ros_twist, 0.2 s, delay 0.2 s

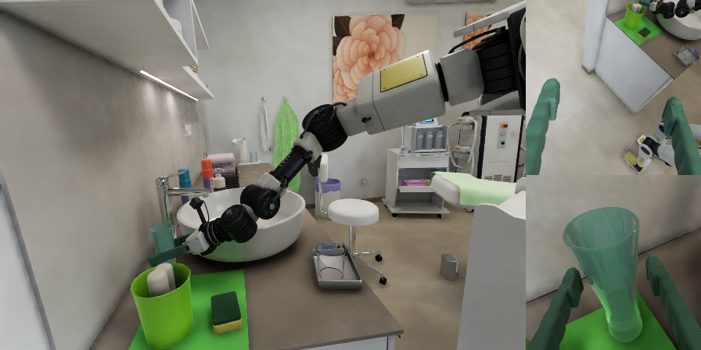R 855 -486 868, 87 -32 -37, -34 -94 0, 78. L 323 458 1273, 51 -64 -58, -74 -67 9, 124. Camera 627 198 1220, -9 -97 -22, -99 11 -7

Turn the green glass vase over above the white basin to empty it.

right_twist: {linear: {x: 0.000, y: 0.000, z: 0.000}, angular: {x: 0.00, y: 0.00, z: 0.00}}
right_gripper: {position: 0.033}
left_twist: {linear: {x: 0.000, y: 0.000, z: 0.000}, angular: {x: 0.00, y: 0.00, z: 0.00}}
left_gripper: {position: 0.124}
